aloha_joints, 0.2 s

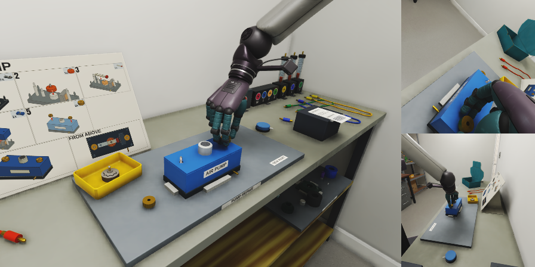R joints 17 78 38 77 -7 48 -113, 516 153 99, 1 0 -100, -46 89 -1, 26, tips 15 26 124, 24 67 126, 6 67 126, -10 40 66, -21 39 60. Torso joints 887. Camera 72 455 369, 80 -41 -45, -43 -90 5
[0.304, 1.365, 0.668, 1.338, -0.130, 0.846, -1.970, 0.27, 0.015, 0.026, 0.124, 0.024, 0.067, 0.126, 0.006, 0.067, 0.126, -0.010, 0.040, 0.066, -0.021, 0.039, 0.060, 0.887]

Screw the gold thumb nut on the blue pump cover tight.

[0.220, 1.420, 0.680, 1.174, -0.232, 1.107, -2.150, 0.20, 0.015, 0.030, 0.124, 0.024, 0.063, 0.125, 0.006, 0.064, 0.126, -0.010, 0.040, 0.066, -0.021, 0.039, 0.060, 0.887]
